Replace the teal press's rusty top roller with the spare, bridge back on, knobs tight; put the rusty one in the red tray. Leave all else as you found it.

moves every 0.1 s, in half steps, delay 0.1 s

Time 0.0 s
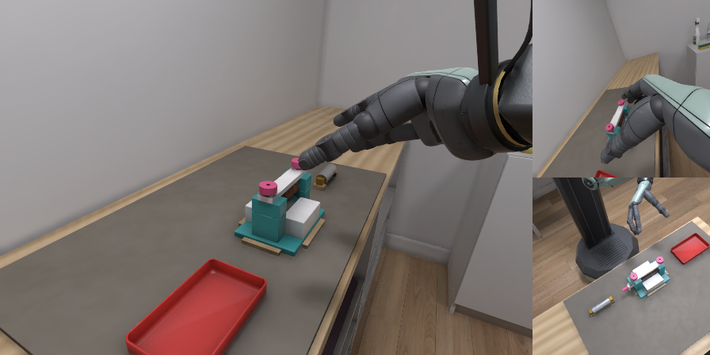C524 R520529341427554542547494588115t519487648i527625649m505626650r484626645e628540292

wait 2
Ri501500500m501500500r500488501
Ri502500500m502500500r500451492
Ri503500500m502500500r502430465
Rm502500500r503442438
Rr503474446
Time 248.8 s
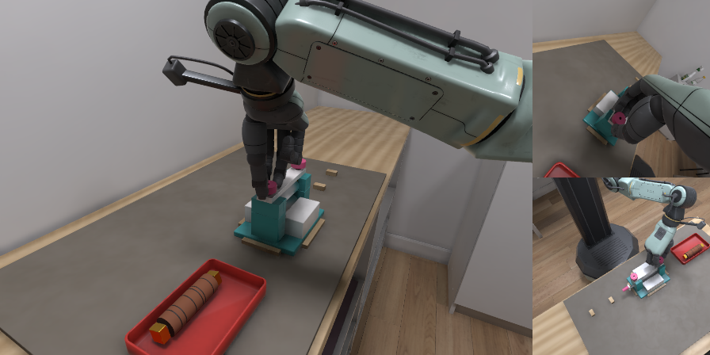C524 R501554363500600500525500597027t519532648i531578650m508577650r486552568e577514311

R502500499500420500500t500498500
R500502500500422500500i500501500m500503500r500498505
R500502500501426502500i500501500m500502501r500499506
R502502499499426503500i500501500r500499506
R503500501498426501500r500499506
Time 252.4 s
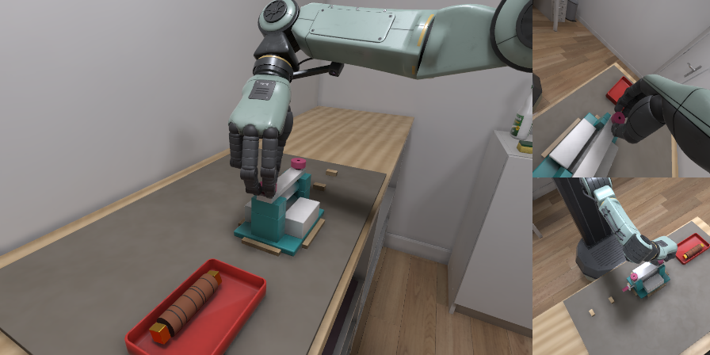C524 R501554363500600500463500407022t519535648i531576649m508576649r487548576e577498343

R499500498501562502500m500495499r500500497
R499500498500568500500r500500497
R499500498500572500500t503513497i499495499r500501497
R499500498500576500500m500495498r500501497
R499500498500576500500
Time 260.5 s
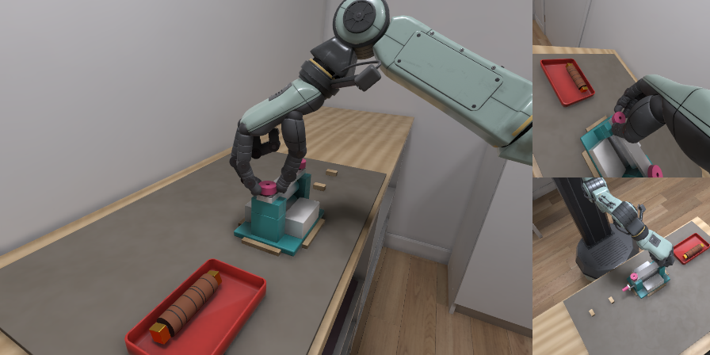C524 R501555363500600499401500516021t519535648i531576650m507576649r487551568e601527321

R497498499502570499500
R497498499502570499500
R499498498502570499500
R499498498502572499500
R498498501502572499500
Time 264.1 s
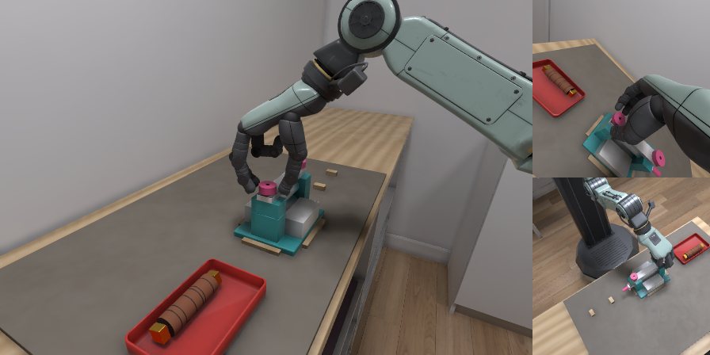C524 R501554362500600501401500514035t519529649i531583650m508583650r487548580e600527321

R501500502497428499500
R498500501497426499500
R500500500497424499500
R501498502497424499500
R500498500497426499500
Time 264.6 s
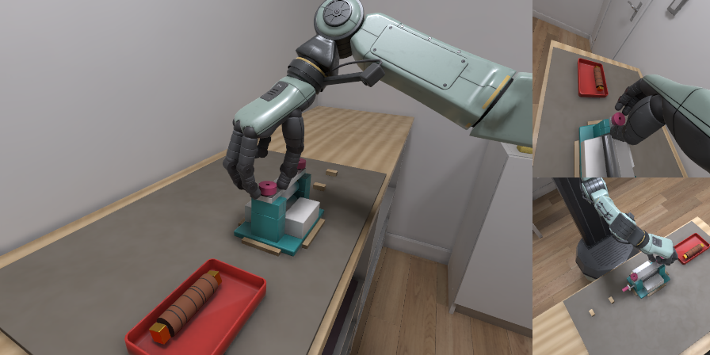C524 R501555363500600501416500446035t519529649i531583650m508583650r487548580e590515334

R500498500497430499500
R500498500500434500500
R500498500500442500500
R500500500500450500500
R500498500500460500500
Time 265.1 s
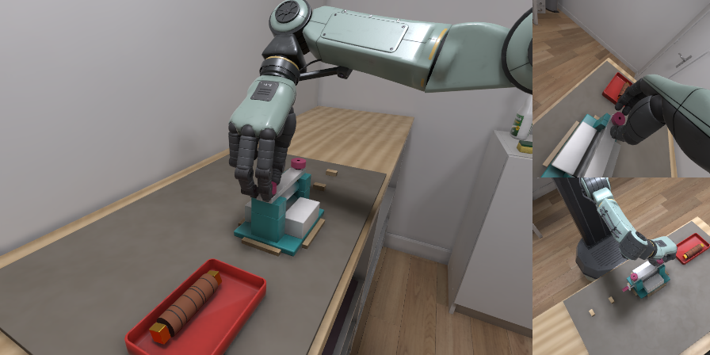C524 R501555363500600500464500407035t519529649i531583650m508583650r487548580e576496343

R500498500500470500500
hold
hold
R502500499502500499500
hold
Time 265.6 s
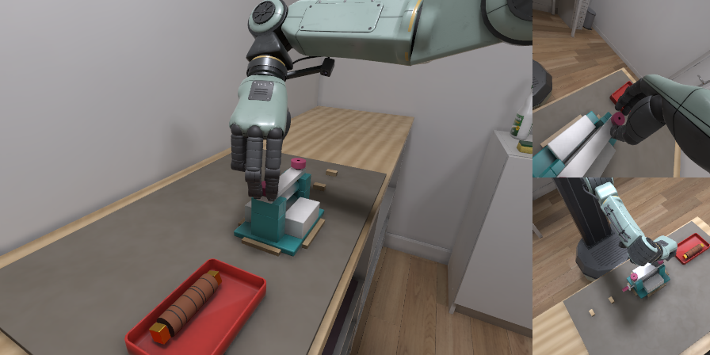C524 R501554363499600500482500402035t519529649i531583650m508583650r487548580e572490345

hold
Rt500503500i500497500m500498500
Rt500505500i500494500m500495500
Rt500505500
R500500500500502500500t500505500i500494500m500495500
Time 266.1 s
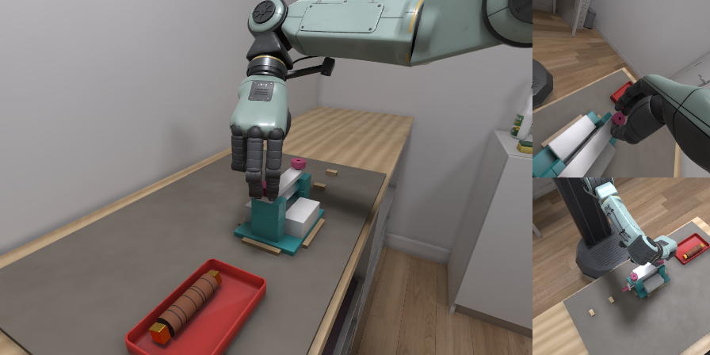C524 R501555363500600501482500402030t519532649i531580650m508581650r487548580e572490344

R500500500500506500500t500501500i500499500m500499500
R499500498498514501500t501505498i499498499m500499499r500500499
R500500500500528500500t501512497i499495498m499496498r500500497
R500500500499542498500t502519494i499492497m499493497r500500496
R499500498500552500500t502517496r500500496
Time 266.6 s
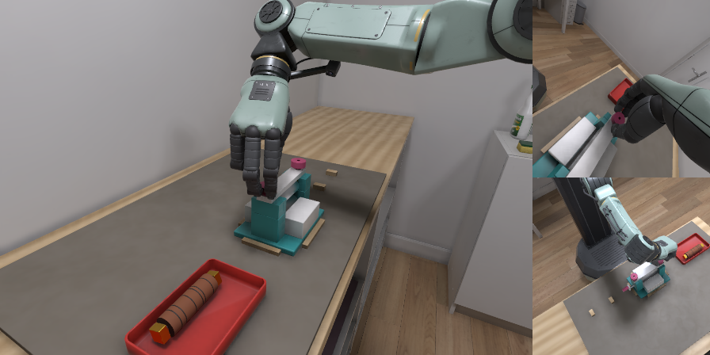C524 R501555363500600500466500406022t518535648i531576650m508576649r487548578e578499342

R499500498501558502500t503517496i498492498m500494498r500500496
R499500498500564500500r500500497
R499500498500570500500r500501497
R499500498500576500500r500501497
R499500498501578502500
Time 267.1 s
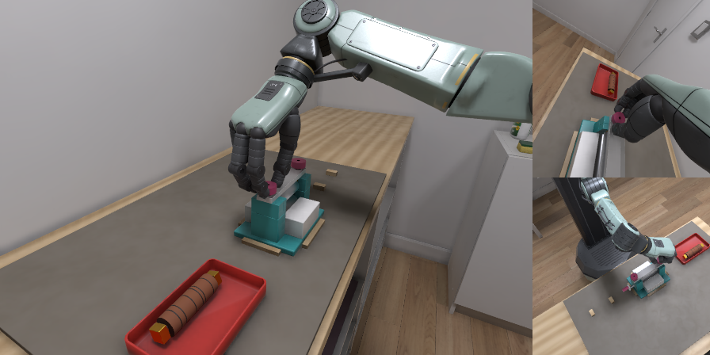C524 R501555363501600500418501443021t518535648i531575650m508575649r487549572e592517333

R499500498501578502500t504516495r500501497
R499500498500576500500
R497500499500574500500
R497500499502572499500r500502498
R499500498502570499500
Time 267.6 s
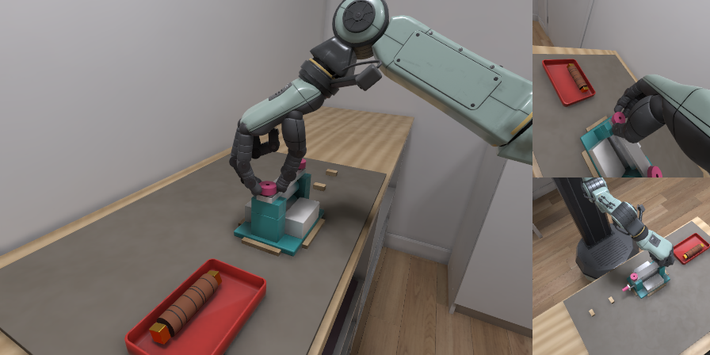C524 R501555363500600499401500514021t518536648i531575650m508576649r487550569e601528320

R499500498502570499500
R498500501502570499500
R498500501502570499500
R498500501501572497500t507516496
R499500503501574497500
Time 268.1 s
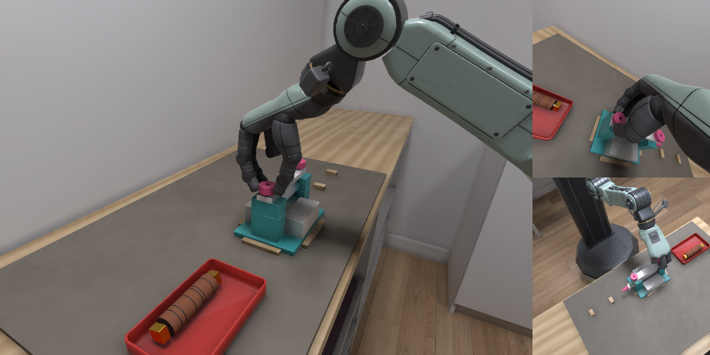C524 R501555362499600499431500572021t516536648i531575650m508577649r487552567e598529312

R501500502501574497500
R501500502501572497500
R501500502501558497500t509516496m500491497
R503500501502528499500
R500500500500508500500
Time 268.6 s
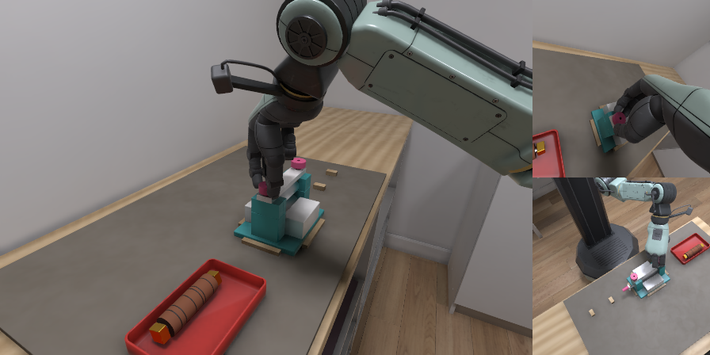C524 R501555363500600500482500598021t514536648i531575650m508576649r487552567e589524310

hold
Rt511517496i498491497m499494498
hold
R498500501500502500500
R498500501500514500500
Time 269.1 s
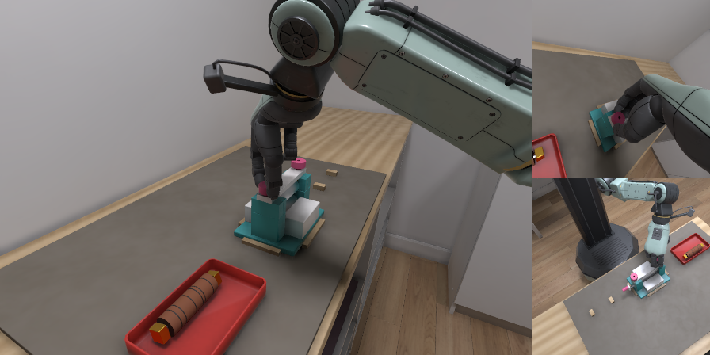C524 R501555363500600500486500599020t516536648i531575650m508575649r487552567e589523310

R498500501500530500500
R497500499500542500500t512517495
R500500500500546500500
R503500501500540500500
R504500500499532498500t504516496m500492497
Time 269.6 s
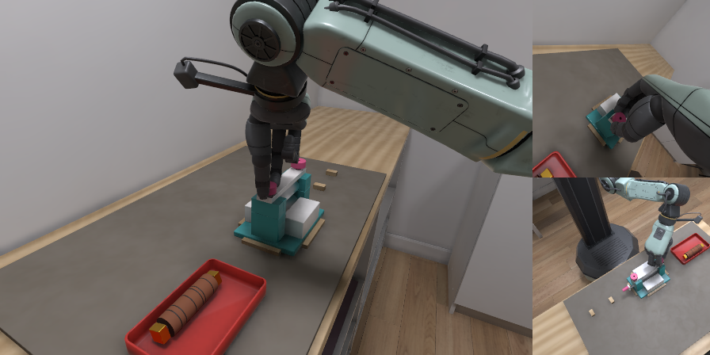C524 R500555363499600500521500598019t524537648i530573649m508577649r487552567e580517310

R504500498499518498500t500515496i499494498m500491496
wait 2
R506500500t501512497i499496499m499492497
Rt500505499i499498500m500497499
Rt500499500i500501500m500501500
hold
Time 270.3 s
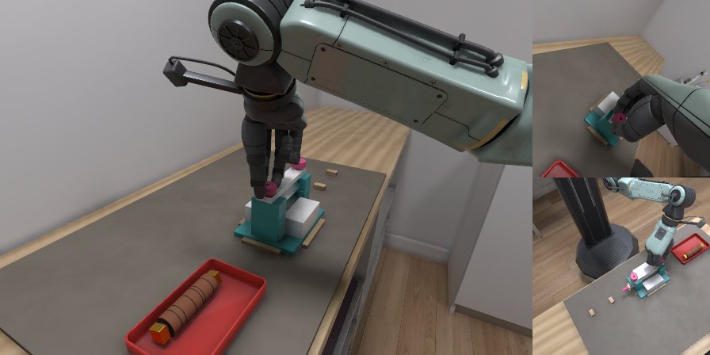C524 R500554363500600500528500596021t522536649i531573650m508578649r487552567e578515311

R506500498500492500500i500501500m500501500
R504496498500480500500t500500499m500501500
R502492499499462498500t499498500i500502500m500503500
R502488499500448500500t499494500i499507499m500506500r500499503
R502484499501450502500t497489500i499513499m500509500r500498506
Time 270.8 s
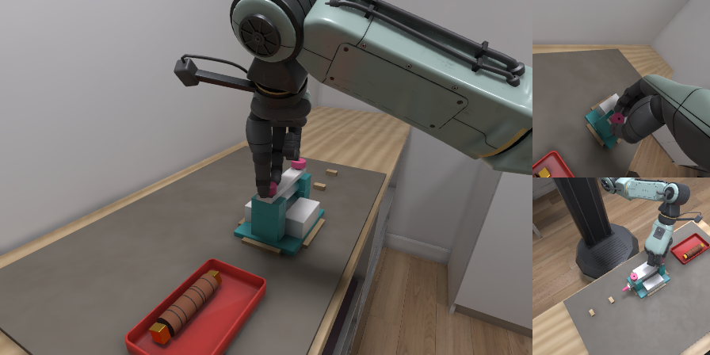C524 R501553362500600500502500600029t522532648i531578649m508582649r487552568e584520310

R505482502501458502500t497488500i500514500m500511500r500499506
R515472511504464505500t498489500i500512501m500511500r500499507
R531460522507466508500t499490500i500510501m500511500r500499506
R550452534510462509500t500491500i500509500m500509500r500498505
R567448542513458510500t500494500i500506500m500505500r500499503
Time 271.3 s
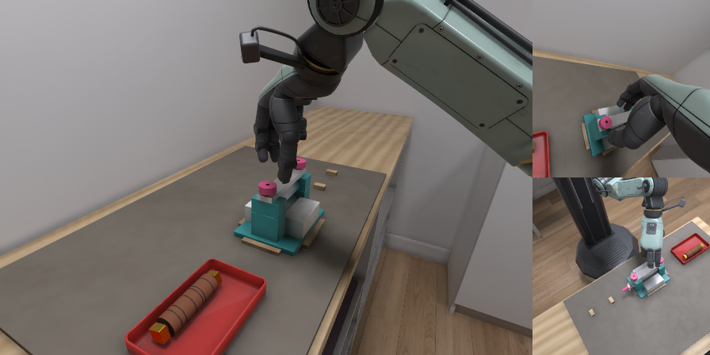C524 R508543367495600505465493593065t520515649i531598650m508599649r487549578e597528311

R576450549515454511500
R577452553517450510500
R577454553518450508500
R577454553520452507500
R569460548519458505500
